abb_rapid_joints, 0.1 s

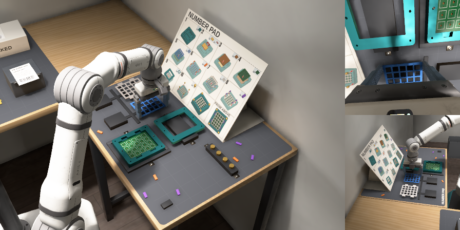R joints -42 23 92 0 65 120, 463 362 27, -1 0 -100, -98 -20 1, 102. Torso joints 252. Camera 134 -634 985, 27 67 -69, 93 -38 0
MoveAbsJ [-41.8,23.2,92.3,0.4,64.8,120.3], vmax, fine, tool0;
g_MoveTo 101.9;
Set_torso [252.1];

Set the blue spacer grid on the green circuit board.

MoveAbsJ [-41.9,21.7,91.7,-0.1,66.7,120.6], vmax, fine, tool0;
g_MoveTo 91.6;
